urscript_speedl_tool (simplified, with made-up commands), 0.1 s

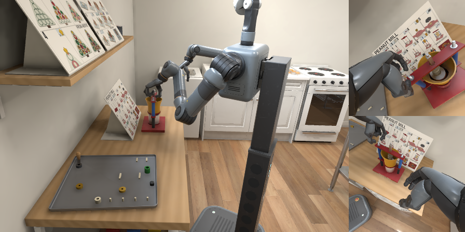R 78 467 1708, 21 94 -27, -98 21 -4, 40, tips 17 18 124, 26 75 125, 6 75 124, -15 75 121. L -116 513 1455, 0 100 2, 100 0 -5, 15, tips 17 -24 108, 26 -66 109, 6 -43 74, -13 -40 67. Base. Camera 739, 1 40 92, 100 -3 0

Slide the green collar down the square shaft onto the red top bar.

right: speedl(in_tool([0.000, 0.000, 0.000, 0.00, 0.00, 0.00]), a=5)
right: rq_move(149)
right: set_thumb([0.000, 0.000, 0.000])
right: set_index([0.000, 0.000, 0.000])
right: set_middle([0.000, 0.000, 0.000])
right: set_ring([0.000, 0.000, 0.000])
left: speedl(in_tool([-0.001, 0.002, -0.010, 0.00, 0.00, 0.00]), a=5)
left: rq_move(224)
left: set_thumb([0.000, 0.000, 0.000])
left: set_index([0.000, 0.000, 0.000])
left: set_middle([0.000, 0.000, 0.000])
left: set_ring([0.000, 0.000, 0.000])
set_base([0.000, 0.000, 0.00])
